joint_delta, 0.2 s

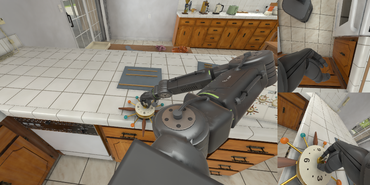R joints 72 121 -111 124 51 -20 35, 271 -493 70, 0 0 -100, 99 -15 0, 10, tips 12 23 105, 13 55 106, 6 37 58, -8 33 53, -18 34 48. L joints 11 97 -30 83 73 -62 -110, 382 714 171, 28 85 -44, 16 41 90, 21, tips 10 -18 104, 17 -47 105, 0 -56 107, -8 -34 51, -18 -31 46. Torso joints 849. Base. Head -62 43. Camera 90 -73 604, 35 -64 -68, -88 -47 0

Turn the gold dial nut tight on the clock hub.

R500500500500500499500505t498497499i501503499m500500499r500500499l500500500 L500500500500500500500501t501500500m500500500r500500500l501499500 B500500500
